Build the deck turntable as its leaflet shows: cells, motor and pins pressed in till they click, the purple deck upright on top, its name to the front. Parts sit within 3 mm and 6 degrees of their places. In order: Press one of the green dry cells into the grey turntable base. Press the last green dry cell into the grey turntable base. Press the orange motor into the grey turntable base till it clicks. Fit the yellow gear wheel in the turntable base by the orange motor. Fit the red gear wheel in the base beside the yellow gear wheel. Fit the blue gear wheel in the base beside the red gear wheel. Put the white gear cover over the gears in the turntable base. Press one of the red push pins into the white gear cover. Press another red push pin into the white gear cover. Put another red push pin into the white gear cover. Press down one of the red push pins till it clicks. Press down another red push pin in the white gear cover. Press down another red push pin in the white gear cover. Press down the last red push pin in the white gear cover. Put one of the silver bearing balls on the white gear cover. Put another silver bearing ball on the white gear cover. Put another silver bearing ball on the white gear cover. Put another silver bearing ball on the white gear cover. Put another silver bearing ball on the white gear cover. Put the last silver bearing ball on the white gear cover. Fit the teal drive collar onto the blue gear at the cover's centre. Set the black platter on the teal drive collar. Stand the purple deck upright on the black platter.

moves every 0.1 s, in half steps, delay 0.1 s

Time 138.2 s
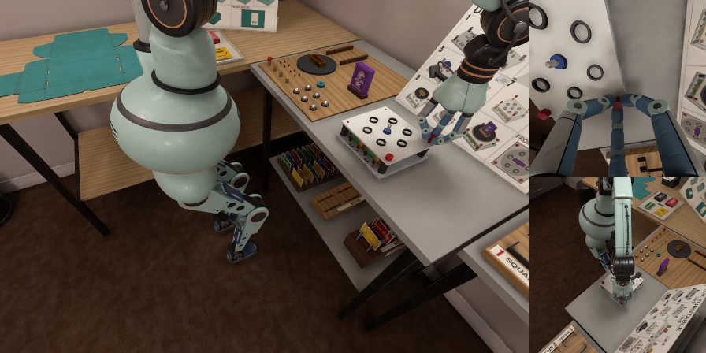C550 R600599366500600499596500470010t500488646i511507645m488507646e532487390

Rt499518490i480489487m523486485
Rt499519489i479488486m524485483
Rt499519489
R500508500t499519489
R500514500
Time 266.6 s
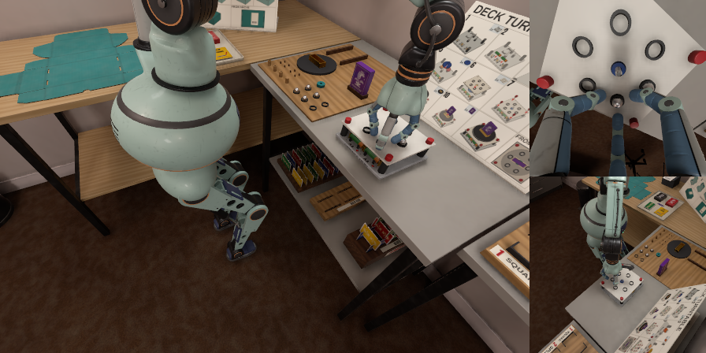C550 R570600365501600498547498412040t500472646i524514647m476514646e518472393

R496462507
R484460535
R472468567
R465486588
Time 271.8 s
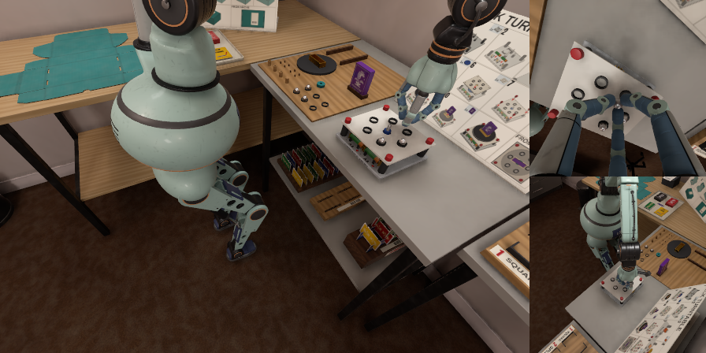C550 R588595376499600500547501412011t500488646i511507646m487508646e524477398

hold
hold
hold
R500512502
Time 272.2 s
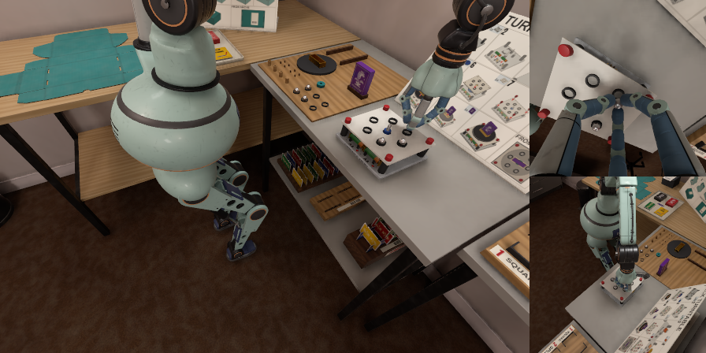C550 R589595375500600500547500412011t500488646i511507646m487508646e525478397

R500524502
R500524500
R500516500
hold
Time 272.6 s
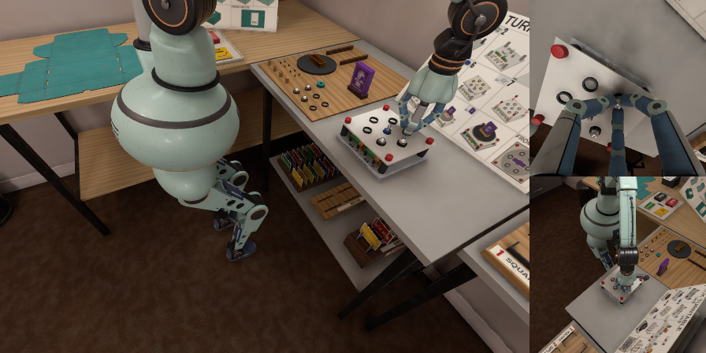C550 R589600375500600499547500412011t500488646i511506646m487508646e527480396

Ri490495495m511496494
hold
hold
Rt500504499i495497498m505498498
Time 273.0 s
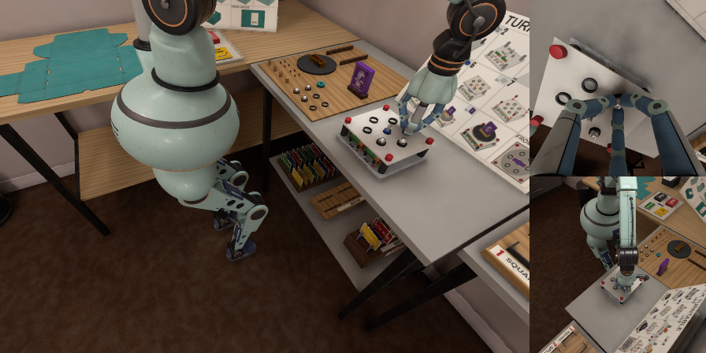C550 R589600375500600499547499412011t500488646i511507646m488508646e527480396

Rt500499500i499500500m500499500
Rt500498500i502501500m498501500
Rt500496500i504502500m497502500
Rt500489500i511506501m491505500
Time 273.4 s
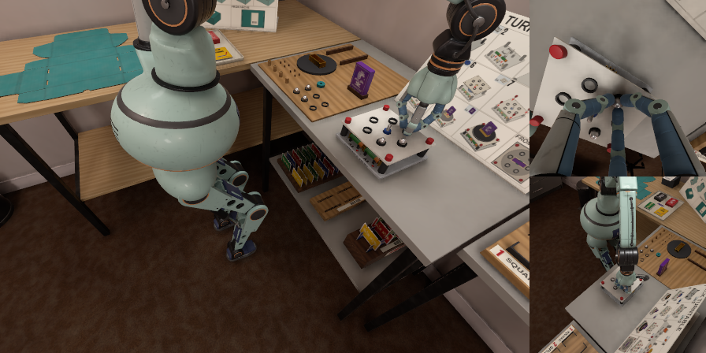C550 R589600375500600499547499412013t500486646i511507645m486508646e527480396

Rt500488500i515508501m489506500
R500502500i512507501m493504500
Rt500496500i505503500
hold
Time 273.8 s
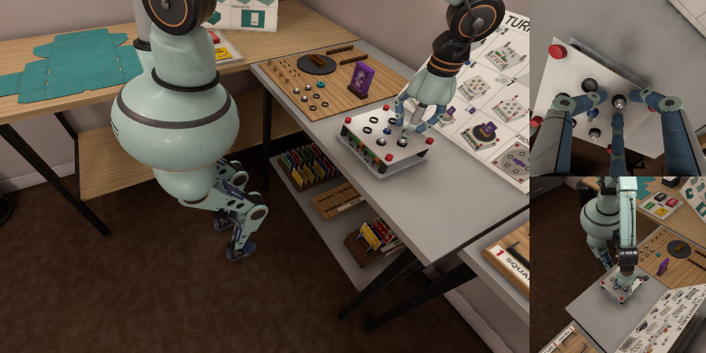C550 R589600375500600499547500412039t500474646i525514646m476514646e527481396

Ri499499500
R500490500
R500470500
R487460513
R463460534
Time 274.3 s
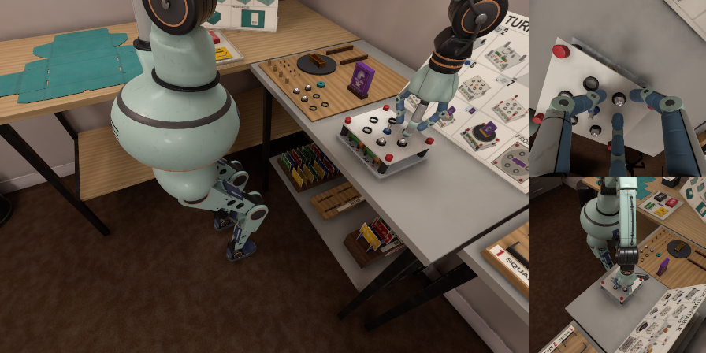C550 R589597375500600499547500412039t500473646i524514646m476514646e526479397

R443472552
R432486562
R427498567
R424506569
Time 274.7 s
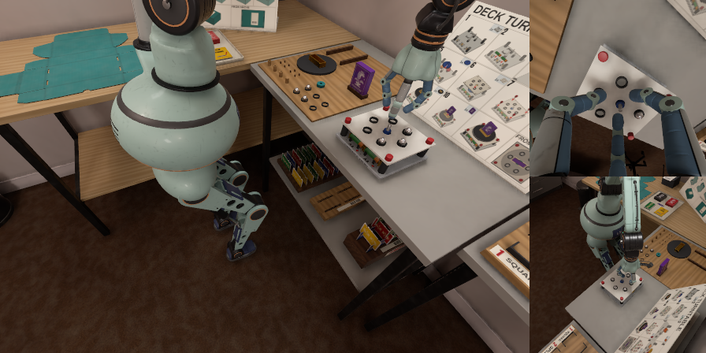C550 R578591385500600499547499412039t500473646i524514646m476514646e517469403

R424512569
R425514567
R425518567
R427520567
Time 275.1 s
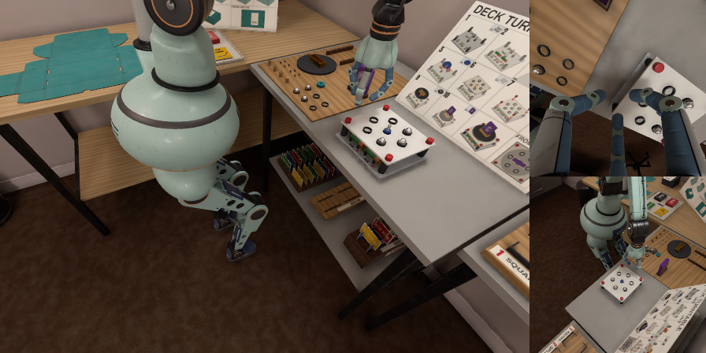C550 R562593400500600499547499412039t500473646i524514646m476514646e508463410

R427522567
R427524567
R429528566
R432532562
